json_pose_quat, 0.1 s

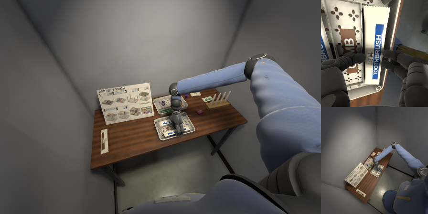R 598 -289 30, -31 0 -95, -95 -4 31, 39, tips 0 -34 159, 15 28 160, -15 28 160. Base. Head -15 47. Camera 135 -29 866, 66 -18 -73, -27 -96 0
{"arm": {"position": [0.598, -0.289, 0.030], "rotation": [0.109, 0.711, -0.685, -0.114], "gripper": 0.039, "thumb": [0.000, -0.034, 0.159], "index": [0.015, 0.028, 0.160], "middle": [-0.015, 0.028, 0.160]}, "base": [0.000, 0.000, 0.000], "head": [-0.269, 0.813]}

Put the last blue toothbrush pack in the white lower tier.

{"arm": {"position": [0.598, -0.289, 0.029], "rotation": [0.108, 0.711, -0.686, -0.113], "gripper": 0.040, "thumb": [0.000, -0.035, 0.159], "index": [0.015, 0.029, 0.160], "middle": [-0.015, 0.029, 0.160]}, "head": [-0.268, 0.814]}
